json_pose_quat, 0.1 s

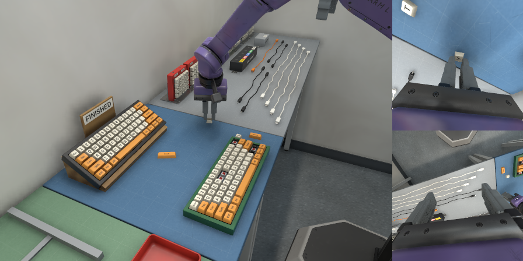R 354 -58 1145, 0 0 -100, 0 100 0, 94. L 581 205 858, 9 -15 -98, 86 51 0, 14. Camera 195 877 1320, 45 -69 -56, -84 -54 0
{"right": {"position": [0.354, -0.058, 1.145], "rotation": [0.000, 0.000, -1.000, -0.001], "gripper": 0.094}, "left": {"position": [0.581, 0.205, 0.858], "rotation": [0.077, 0.494, 0.865, -0.043], "gripper": 0.014}}

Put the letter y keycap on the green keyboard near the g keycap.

{"right": {"position": [0.353, -0.058, 1.146], "rotation": [0.000, -0.001, -1.000, -0.001]}, "left": {"position": [0.555, 0.245, 0.883], "rotation": [0.085, 0.257, 0.962, -0.022], "gripper": 0.011}}
